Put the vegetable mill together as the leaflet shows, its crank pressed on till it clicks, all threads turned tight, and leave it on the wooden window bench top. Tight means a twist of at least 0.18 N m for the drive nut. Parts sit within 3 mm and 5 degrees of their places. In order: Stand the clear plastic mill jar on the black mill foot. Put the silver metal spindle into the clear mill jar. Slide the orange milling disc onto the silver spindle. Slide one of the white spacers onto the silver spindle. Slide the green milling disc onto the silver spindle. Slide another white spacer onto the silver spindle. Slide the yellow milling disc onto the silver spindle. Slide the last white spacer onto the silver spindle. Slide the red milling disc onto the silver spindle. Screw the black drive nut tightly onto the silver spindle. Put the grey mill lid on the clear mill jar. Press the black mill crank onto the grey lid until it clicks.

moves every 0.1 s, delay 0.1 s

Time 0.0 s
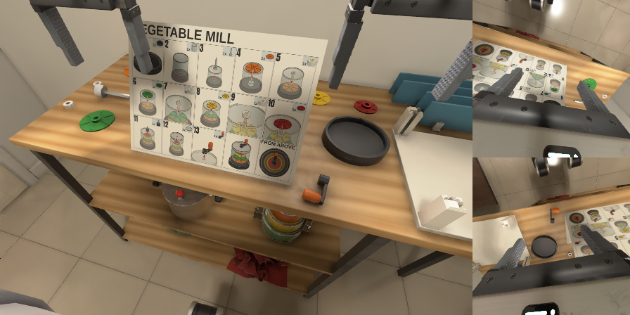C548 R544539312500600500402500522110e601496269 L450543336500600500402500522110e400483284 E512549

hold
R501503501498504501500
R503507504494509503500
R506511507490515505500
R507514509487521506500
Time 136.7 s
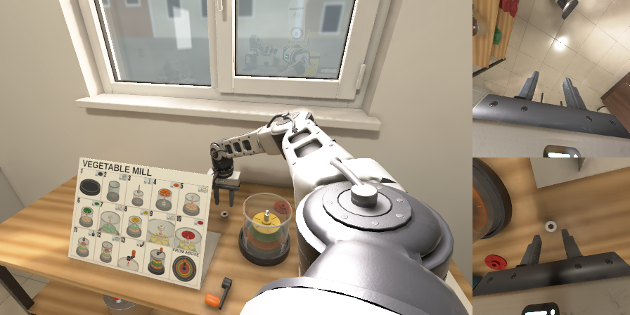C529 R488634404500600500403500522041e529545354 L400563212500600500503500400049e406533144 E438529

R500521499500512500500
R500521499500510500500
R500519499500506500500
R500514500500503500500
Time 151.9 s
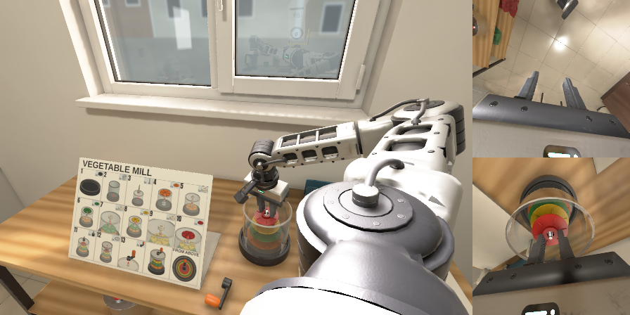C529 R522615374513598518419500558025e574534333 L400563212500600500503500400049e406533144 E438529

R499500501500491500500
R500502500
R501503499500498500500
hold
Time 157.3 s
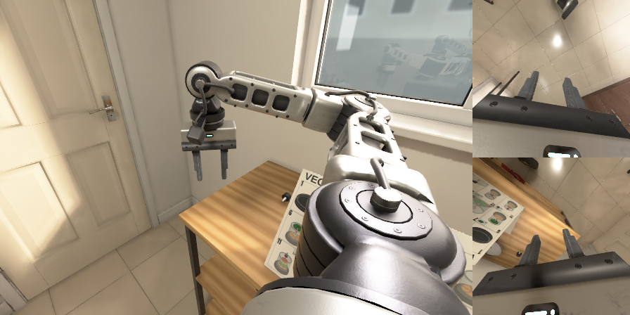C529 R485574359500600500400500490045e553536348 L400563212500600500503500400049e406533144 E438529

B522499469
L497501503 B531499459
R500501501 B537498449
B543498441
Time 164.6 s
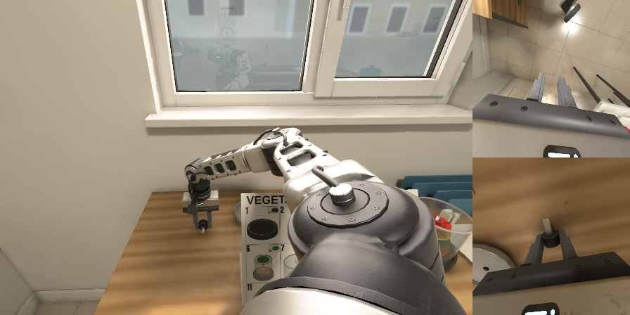C529 R471642386500600497400500491031e524553353 L401562216501600501508500400025e404531148 E438529

R479469464484507500500 L509495545501485496500e487485539
R476467459482508499500 L510494548501484496500e488488542
R475466457482508500500 L510494549502484496500
R475466458482508501500 L510494550502483496500
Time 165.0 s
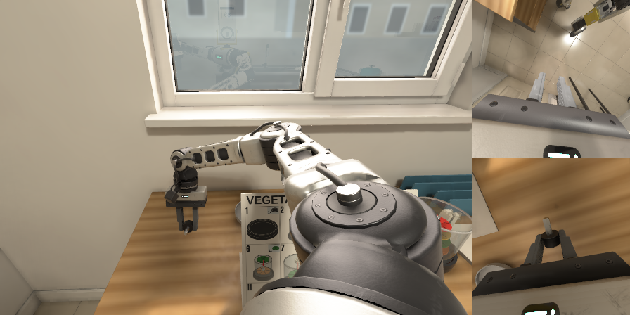C529 R463629371499597475400499501031e523551354 L405560235507600502530500405025e398525164 E438529

R476466458481508501500 L510494550502483496500
R474466458481508502500 L510494550502484496500
R474466459481508503500 L510494549503484497500
R474465459481508503500 L510493549504484497500
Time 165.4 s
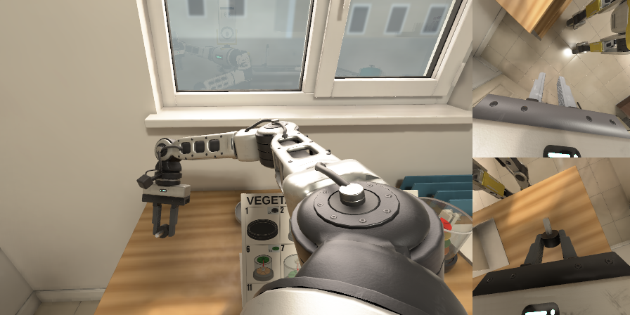C529 R450612351491584447401499515031e521550354 L410557259512599507555499417025e397522184 E438529

R474464459482508504500e496497500 L510493550504483497500e508491538
R474465459482508504500 L509494550504483497500
R474464460482508505500 L509494550504484497500
R474464460482508506500 L509494549504484497500
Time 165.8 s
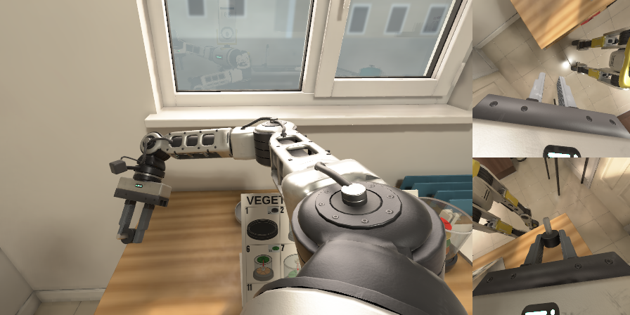C529 R439597333479566428404500527031e519549354 L415554281514598516574500433025e400519201 E438529

R474464461483508506500 L508494545503485498500
R474464461483508506500 L507495539503487498500
R475466464484507507500 L505496529503490499500
R478470468485507506500 L503497520502494499500
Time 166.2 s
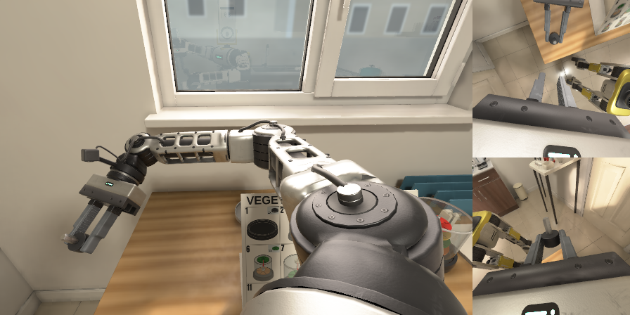C529 R427581316465544417408500539031e518551353 L418552300514597522587499450025e406517216 E438529

R483477476489506504500e497503499 L501499510501497500500
R489484484493504503500e497500500 L500500503
R494492492496502502500e498500500
R498497497
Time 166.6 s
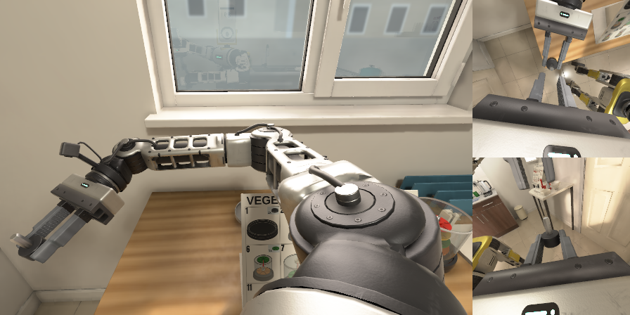C529 R421572306457529415411500545031e517552353 L419552304513596524589500454025e409517221 E438529

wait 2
L500500500
hold
L501503501
L502508502
L503515503
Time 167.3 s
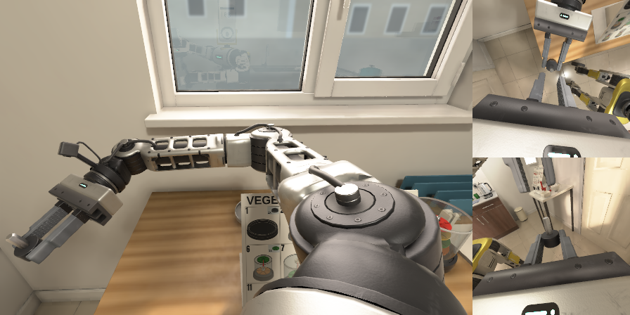C529 R420572306456528415411500546031e516552353 L419552304513596524589500454025e409517221 E438529

L503520505499500499500e500507502
L503521505
L503521505
L502519504
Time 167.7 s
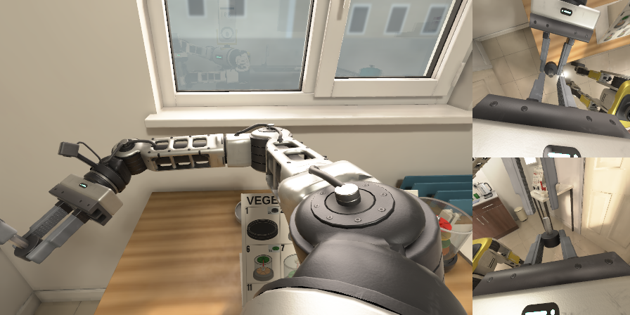C529 R420572306456529415411500546031e516552353 L420560306514596523589499454025e409520222 E438529

L501514504
L501508502
L501504501
hold
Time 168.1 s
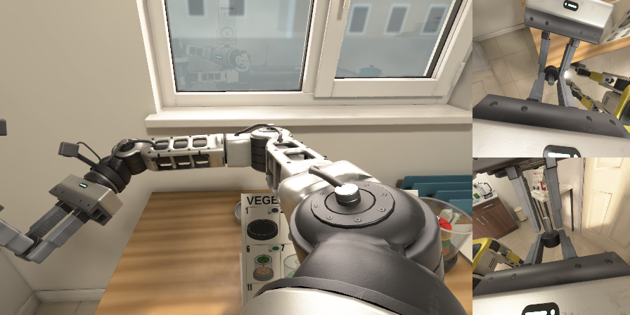C529 R420572306456529415411500546031e517552353 L421566307514596523589499454025e409523223 E438529

hold
L500500500500500500475
hold
hold
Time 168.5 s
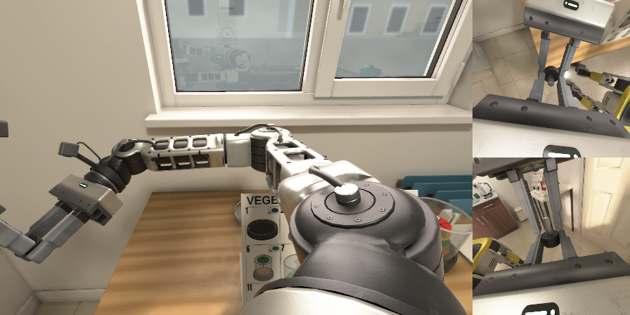C529 R420572306456528415411500546031e516552353 L421567307514596523589499454023e409524223 E438529

hold
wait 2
R500500501500500500510
hold
R500500500
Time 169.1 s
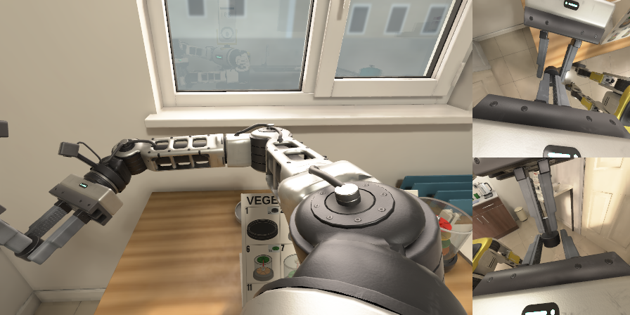C529 R420572306457529415411500545036e516552353 L421567307513596523589499454009e409524223 E438529

hold
R502499504
R506496511
R511494517502500499500
R516493521505500497500
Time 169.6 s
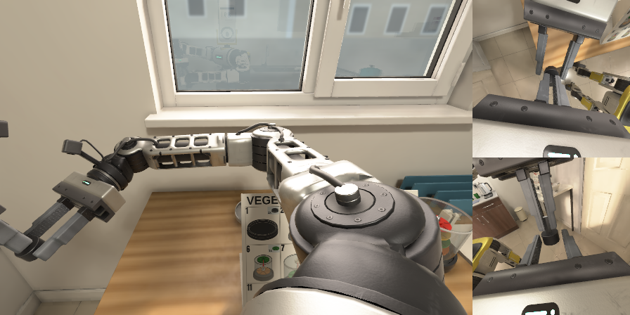C529 R422571308456529415411500546041e518552353 L421567307514596523589499454009e409524223 E438529

R520494520511500495500 L498500497
R523495515517500492500 L494500493499499501500
R526496509522500488500 L487499485498497501500
R528497505526500486500 L479499476497495501500
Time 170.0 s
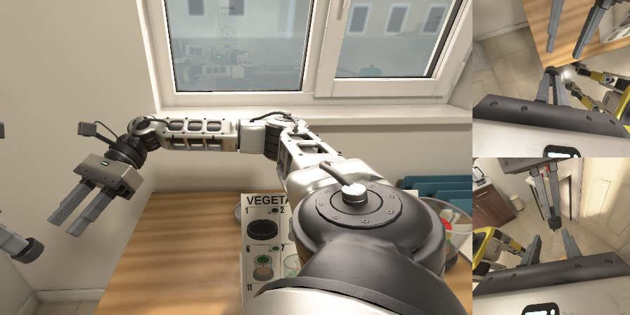C529 R430568316459545420411500546041e524546354 L420567306513597523589499454009e408524222 E438529

R529498503528500485500 L473499468496494501500
R529497504529500485500 L468499462495493502500e487494470
R530496505529501485500 L466499459494492502500e488494468
R530495506529501485500 L465499458494492501500e490495469
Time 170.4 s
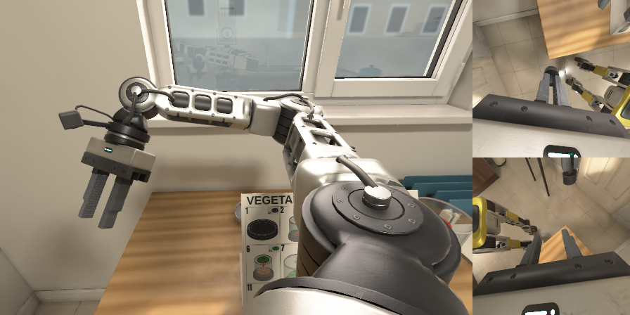C529 R441567318471576442411501546041e528537355 L411566295510598519592498461009e403522211 E438529

R529494506528500485500 L465499458494492502500
R526494505525500486500e485483499 L465499458494492502500
R521495504520500489500 L465499459494492502500
R516496503515500492500 L465499459494492502500
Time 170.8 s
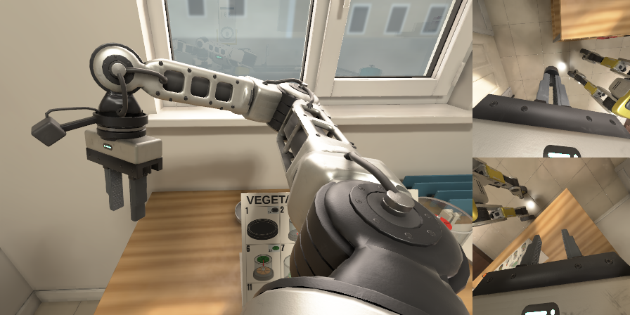C529 R455564321492599485412500547041e524531354 L393566275505599511597498474009e399521197 E438529

R510498502509500495500 L467499461494492502500
L470499464495493502500
L475499470496495501500
R500500499 L482499478497496501500
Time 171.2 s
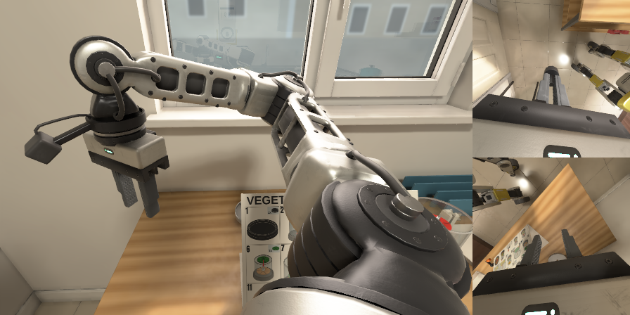C529 R460563322500600500412499548041e521528354 L379565258501600503599499486009e397521187 E438529

L489499487498497501500
hold
hold
hold
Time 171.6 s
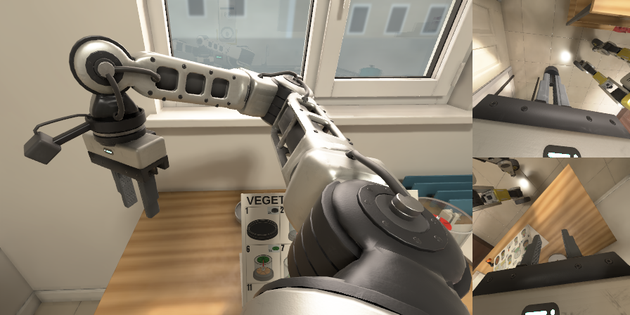C529 R460563322500600500412500547041e521528354 L373565251500600500600500490009e397521184 E438529

hold
L500500500 B499500500
B495500495
B487500486
B477500476
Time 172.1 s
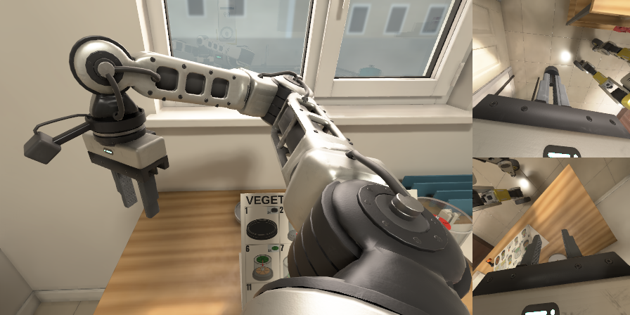C529 R460563322500600500412500547041e522528354 L373565251500600500600500490009e397521184 E438529

R503499500 B468501467
L502499500 B459502458
B452502450
L501499501 B446503443
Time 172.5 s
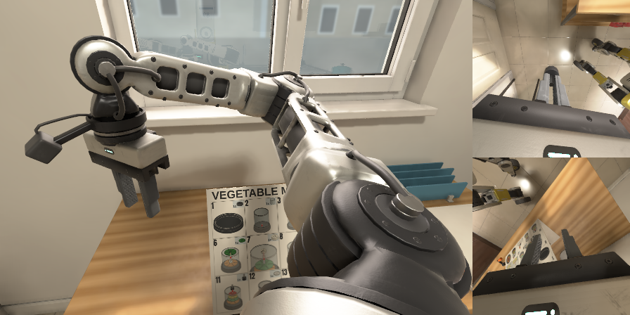C529 R460563322500600500412500548041e526528352 L373565251500600500600500490009e399521184 E438529

L502499501 B441503437
R501500500 B436504432
B433504430
B432505428
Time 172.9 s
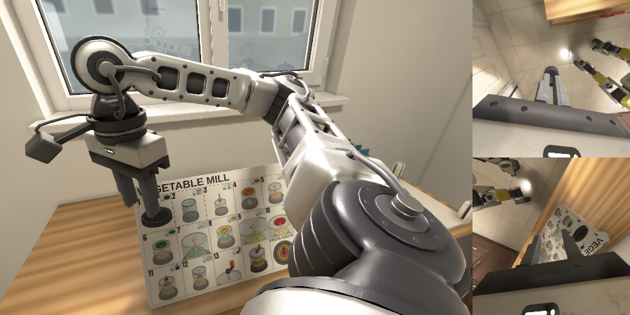C529 R460563322500600500412500547041e529528352 L374565252500600500600500490009e399521185 E438529

B432505428
L499500500 B433505429
B435504431
B439504435
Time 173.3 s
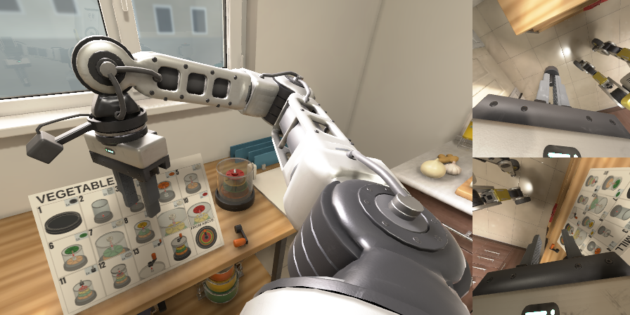C529 R460563322499600500412500547041e522528354 L374565252500600500600500490009e397521184 E438529

B444503440
B450503447
L499501499 B457502454
B464501462
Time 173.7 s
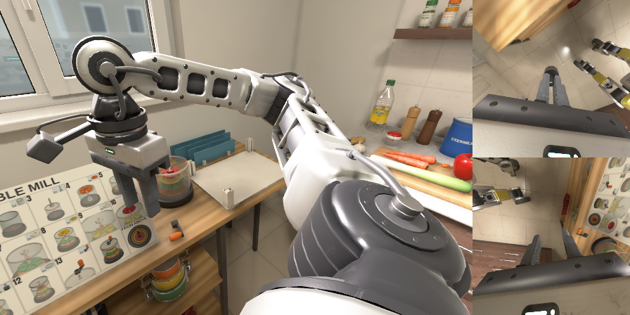C529 R460563322499600500412500547041e521528354 L373565252500600500600500490009e397521184 E438529

R498500500 B473500471
Le501496500 B482500481
L498501499 B492500491
R498500500 B501500495
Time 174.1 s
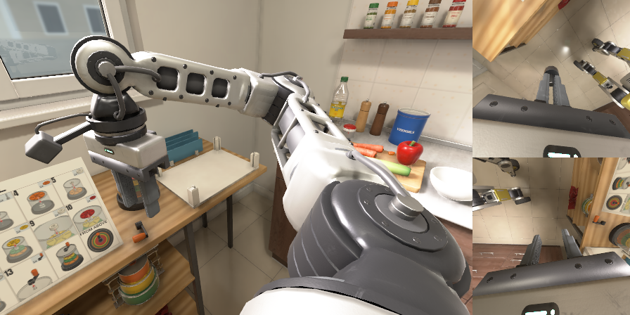C529 R460563322499600500412500547041e521528354 L373565251500600500600500490009e397520184 E438529

B509500488
B516500476
L500500502 B523499464
R500501501 B529499454
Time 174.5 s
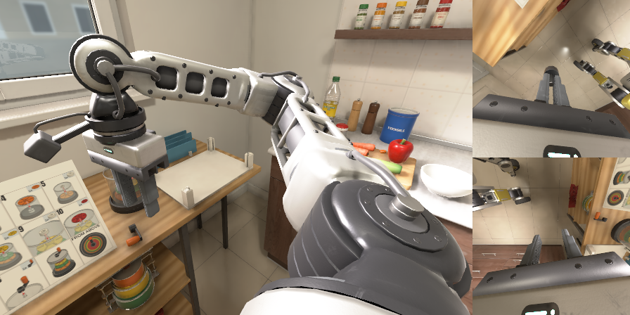C529 R460563322500600500412500547041e521528354 L373565251500600501600500490009e397520184 E438529

R500501501 B535498445
B541498438
L500500502 B545497432
B547497427
